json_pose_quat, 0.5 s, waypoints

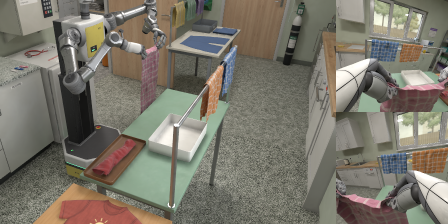R 572 -120 1203, 11 70 -70, 99 -4 11, 0, tips 18 46 134, 25 56 136, 5 51 135, -12 52 131. L 575 85 1202, 9 -70 -71, -99 -1 -11, 0, tips 18 -44 134, 26 -54 136, 7 -54 137, -12 -51 131. Base. Camera 1369 -1721 1847, -31 80 -51, 92 38 4
{"right": {"position": [0.572, -0.120, 1.203], "rotation": [0.225, -0.652, -0.654, -0.311], "gripper": 0.000, "thumb": [0.018, 0.046, 0.134], "index": [0.025, 0.056, 0.136], "middle": [0.005, 0.051, 0.135], "ring": [-0.012, 0.052, 0.131]}, "left": {"position": [0.575, 0.085, 1.202], "rotation": [0.231, 0.642, -0.663, 0.307], "gripper": 0.000, "thumb": [0.018, -0.044, 0.134], "index": [0.026, -0.054, 0.136], "middle": [0.007, -0.054, 0.137], "ring": [-0.012, -0.051, 0.131]}, "base": [0.000, 0.000, 0.000]}

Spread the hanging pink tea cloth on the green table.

{"right": {"position": [0.592, -0.120, 1.131], "rotation": [0.248, -0.722, -0.596, -0.249], "thumb": [0.021, 0.073, 0.120], "index": [0.021, 0.036, 0.128], "middle": [0.005, 0.043, 0.130]}, "left": {"position": [0.595, 0.084, 1.131], "rotation": [0.251, 0.713, -0.607, 0.245], "thumb": [0.021, -0.071, 0.121], "index": [0.020, -0.037, 0.128], "middle": [0.006, -0.042, 0.131], "ring": [-0.012, -0.052, 0.131]}}
